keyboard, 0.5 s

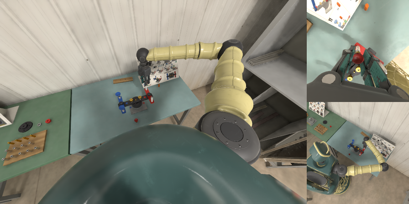R -64 607 599, 0 100 0, 69 0 -73, 26. Base. Head -33 57. Camera 809, 0 84 55, 100 0 0

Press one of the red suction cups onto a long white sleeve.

> f5 x26
